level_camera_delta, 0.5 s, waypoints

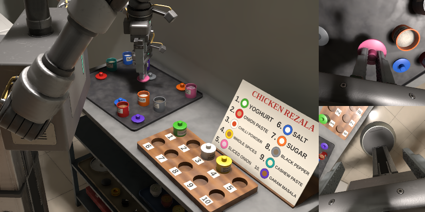R -52 612 1159, 0 100 0, -4 0 -100, 110. L -75 1009 1750, -1 100 0, -35 0 -94, 16. Base. Camera 1110, 0 56 83, 100 0 0

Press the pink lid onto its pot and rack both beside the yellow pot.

R500500500 L708484482500500499484 B500500500
